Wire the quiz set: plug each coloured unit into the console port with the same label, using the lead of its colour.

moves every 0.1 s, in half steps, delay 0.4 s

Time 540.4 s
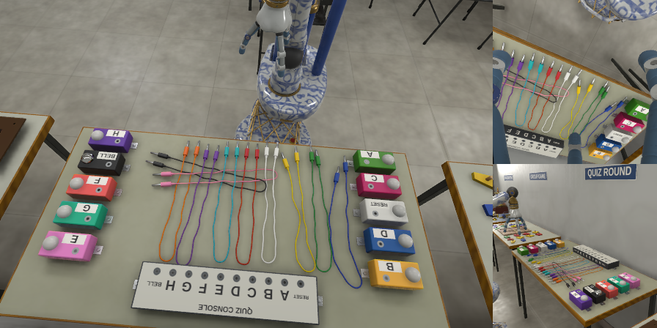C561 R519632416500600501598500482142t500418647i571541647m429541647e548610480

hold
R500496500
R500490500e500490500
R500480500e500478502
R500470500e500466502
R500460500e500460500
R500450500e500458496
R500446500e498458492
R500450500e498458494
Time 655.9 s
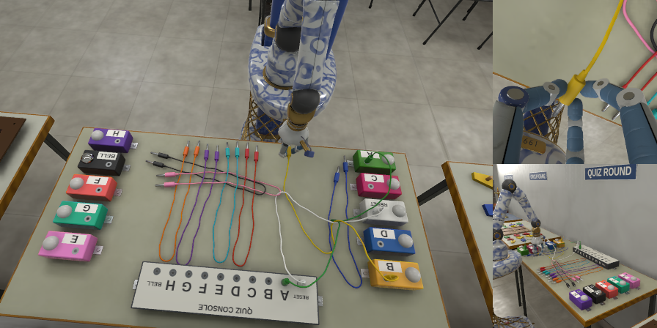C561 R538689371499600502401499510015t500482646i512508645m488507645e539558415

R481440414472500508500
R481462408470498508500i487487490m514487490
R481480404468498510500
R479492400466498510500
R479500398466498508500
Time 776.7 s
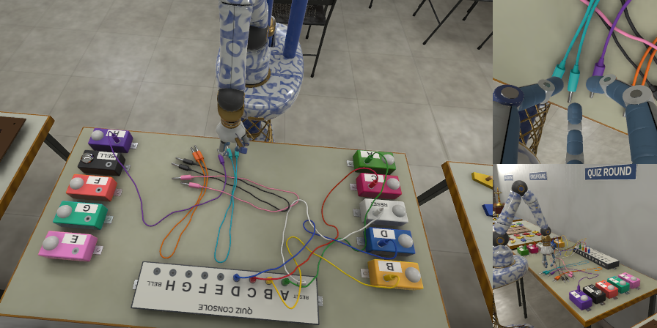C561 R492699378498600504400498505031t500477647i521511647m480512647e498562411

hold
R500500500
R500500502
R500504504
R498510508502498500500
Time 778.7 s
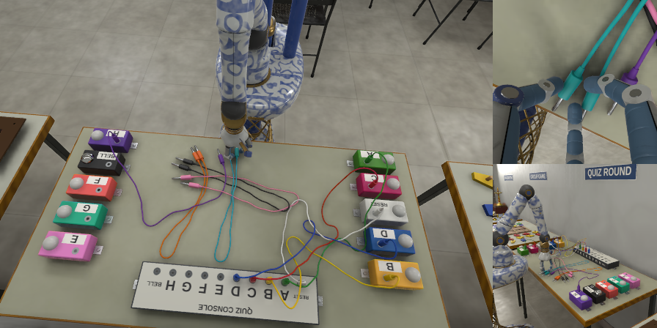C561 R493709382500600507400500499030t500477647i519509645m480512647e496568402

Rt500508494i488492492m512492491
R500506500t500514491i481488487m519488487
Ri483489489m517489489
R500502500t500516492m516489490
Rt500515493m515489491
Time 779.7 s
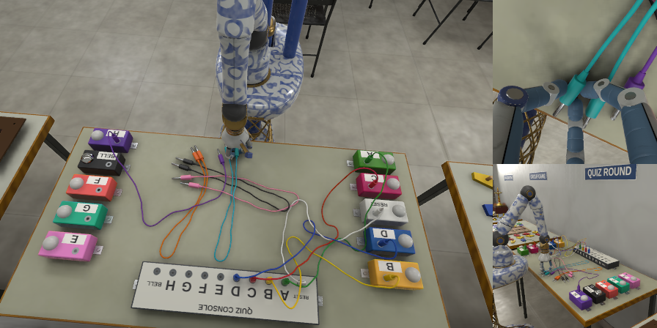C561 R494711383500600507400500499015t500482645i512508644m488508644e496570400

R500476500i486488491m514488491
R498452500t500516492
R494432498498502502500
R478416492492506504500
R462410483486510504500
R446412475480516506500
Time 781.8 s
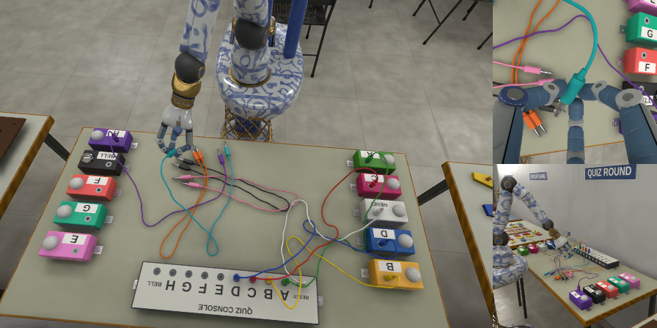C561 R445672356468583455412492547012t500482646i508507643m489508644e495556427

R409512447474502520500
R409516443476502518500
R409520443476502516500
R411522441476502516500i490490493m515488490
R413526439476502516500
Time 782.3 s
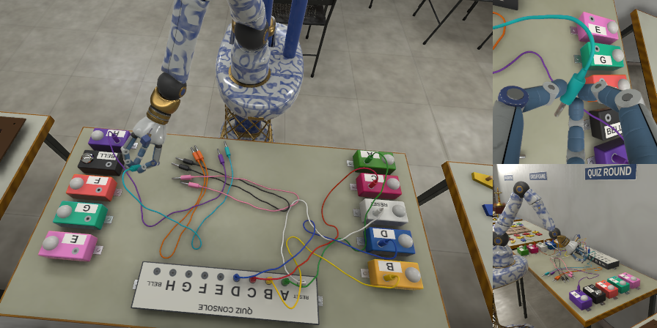C561 R421672343452564440418490556012t500482646i508507643m489508644e485564413

R419528441474504516500
R435532449472506516500e459590449
R451532457470508514500m514487490e469588454
R468528468474508512500
R480526476480508508500
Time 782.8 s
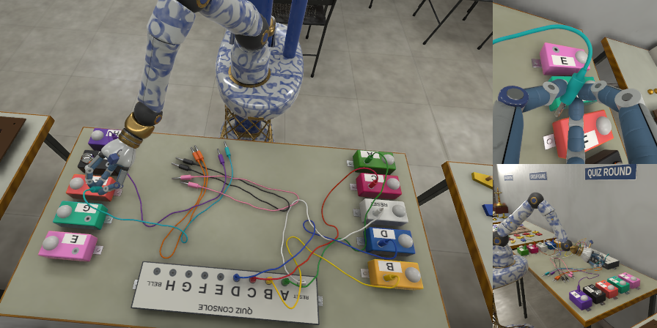C561 R397676328443543430421491560012t500482646i509507643m490508644e469581399

R490520484488504506500
R494512490
R496504496
R500502498
hold
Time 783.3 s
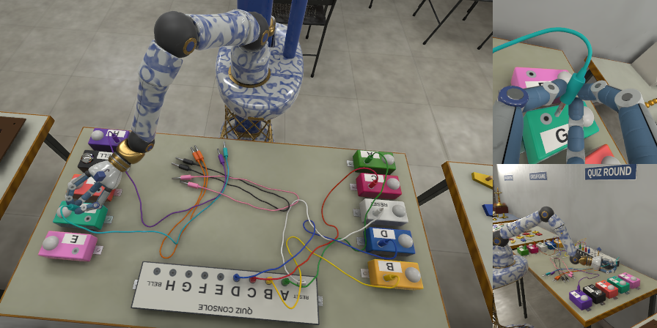C561 R384683317434520427425497567012t500482646i509507643m490508644e461601389

hold
Rm513486490
R500500500
R498506502496502498500
R498514502492502496500
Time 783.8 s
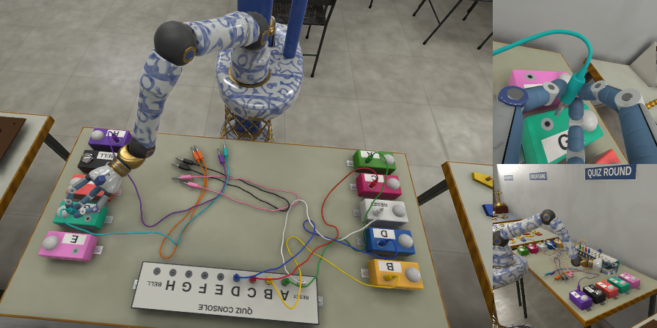C561 R383685316434518427426498567012t500482646i509507643m490508644e460604388

R498524502490500496500
R498530502490500496500
R500526502
R500522502
R500516500
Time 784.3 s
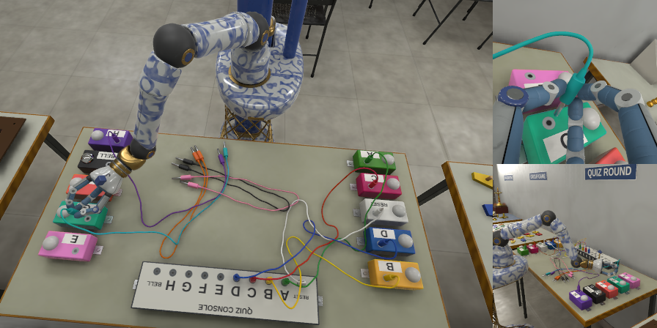C561 R383686316433516427426501568012t500482646i509507643m489507644e459606388

R500514500
R500508500
R500510500
hold
Rt500517491i491490493m511486489
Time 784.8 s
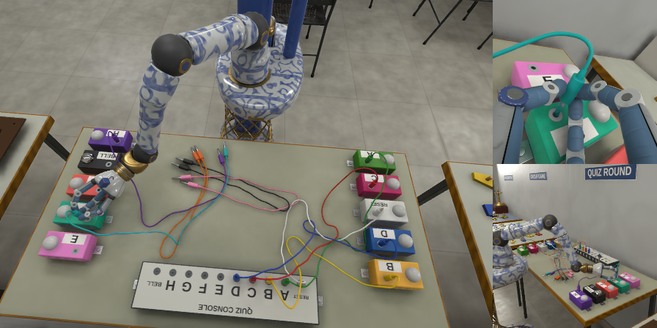C561 R383692317434515427426505568012t500482646i509507643m489507644e457612387

hold
hold
R502508502500500498500t500524486i484487487m518482483
R504506504502500496500t500526485i482486486m519481482
R504506504508500490500
R506504506514502484500t500526485
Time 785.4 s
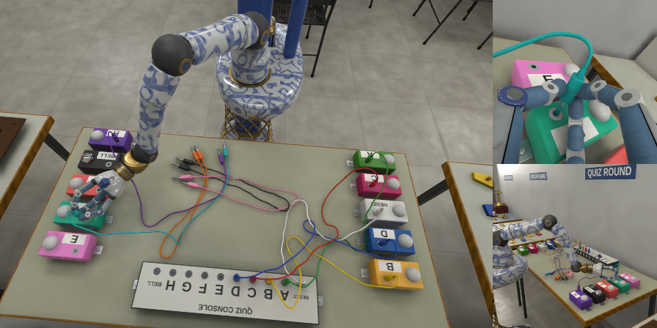C561 R383693317434515427426504567012t500481646i509506643m491507644e456612387

R504504504520500480500
R502506500524500478500i486485488
R502510500522500478500
R504514500518500482500t500525485m515481483
R502516502512500488500i486486488m513480484
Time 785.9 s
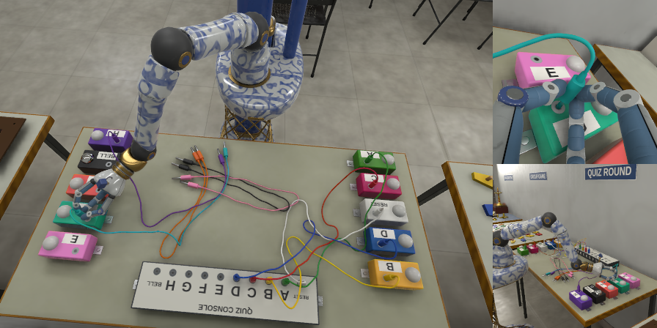C561 R384694317435527429427505568009t500482646i507506642m493507644e457608388

R502512502
hold
Ri486486489m511480486
hold
R502508502504500498500
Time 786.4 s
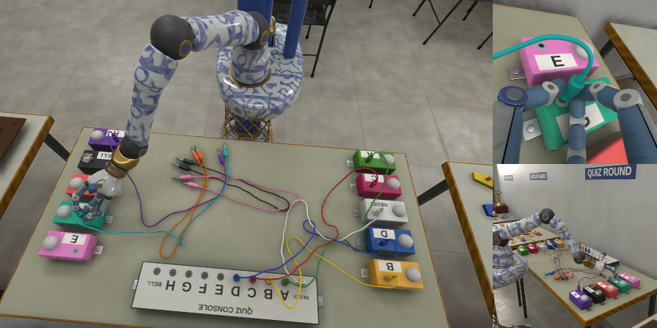C561 R383696317440545434428505569008t500481646i507506642m495507642e458602390

hold
hold
R500500500500500500500t500526484i487486489m509480487
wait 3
R500500500500500500500i488486489m509479487
hold
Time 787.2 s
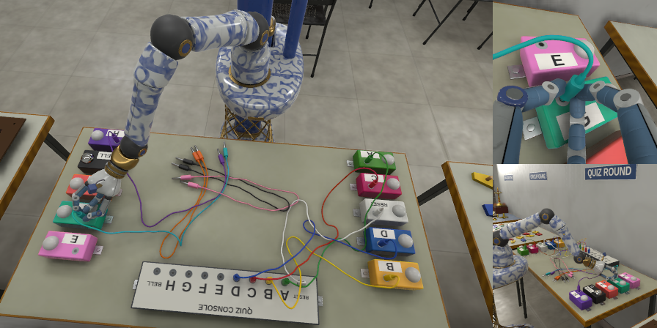C561 R383696317440545434428505569008t500481646i508506642m495506642e458602390

hold
Ri488486490m508479488
Rt500526485i488488491m508480489
R502502500t500513494i495493496m505492495
R502508502502500498500t500499500i500499500m500500499
R502508502504498496500i501500500m499500500
R502508502t500498500i501500500m498501500
Ri501501499m497501500
Rt500498499m497502500
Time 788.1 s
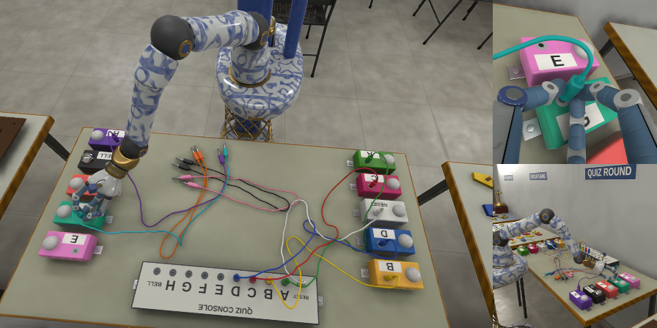C561 R383696317439544434428504569009t500481646i508506643m495506643e458602390

Rm495502501
Rt500499500
Rt500501500m493503503
R498500502t500502500m493503503
R498492502502500498500t500502500m492503504
R498482502506500496500
R498466500512498492500m494502502
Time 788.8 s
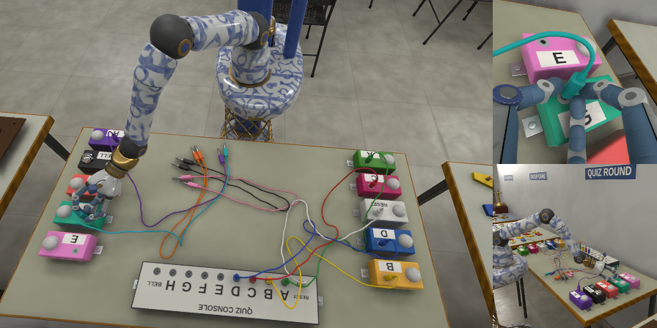C561 R384697317441546434427504569014t500477646i511508643m495507641e458602391

R498456498520498486500m501499499
R498456498522498484500t500502500m503499499
R498464496520496486500t500500501i505502503m498500501
R500476494516496490500t500498501i503501504m498499503
R500490494510500494500m498498503
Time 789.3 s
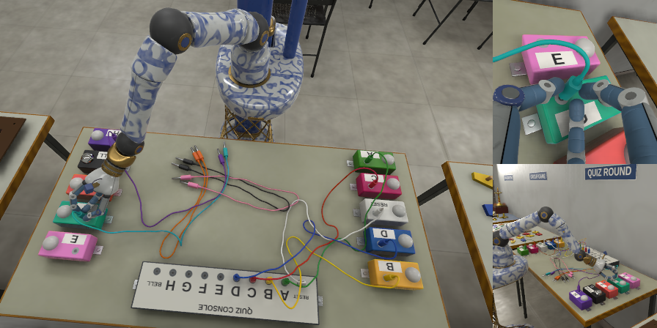C561 R384694318443552436427503568018t500478646i511508643m488510644e458598393

R502496492i499499502
R502500494i497498501m503497501
Ri496497500m504497500
R500500498i495497500m505497500
R500500498i495497499m506496499
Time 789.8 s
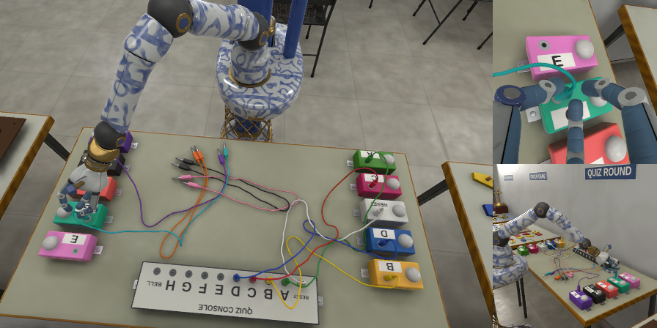C561 R383687317450567445426500567021t500477647i514509646m486509646e458592397

R498502498i495497500m505497500
R498504498i495497500m501499500
R500508498i496497500m500500499
R500516498i495497499
R500528498i494497499
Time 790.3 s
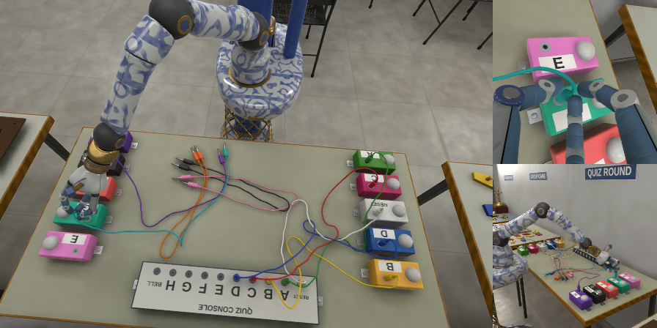C561 R384687316450567445426500568014t500477647i509506647m491506647e459593396

R500536498t500502499i496499498m499498500
R502540498t500507497i489496493m503494498
R502536498t500509497i486496492m502493499
R502536496t500508497i483496491m501493499
R502532496i480496490
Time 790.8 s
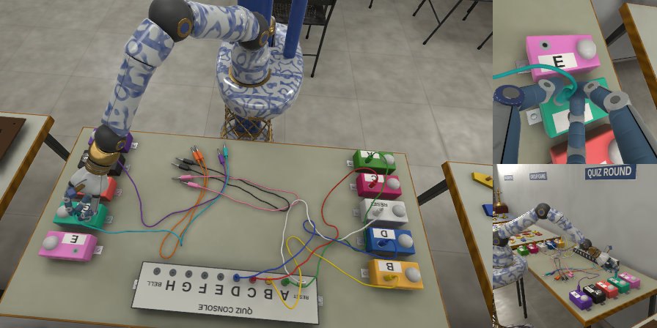C561 R383689316449567445426500568010t500477647i507502648m497507645e458595395

Rt500508497i479495489m499492499
Rt500508497i478495489m501491498
R502516496502498498500t500509496i477494487m501490497
Rt500510496i476494487m503489497
Ri475493486m503489496
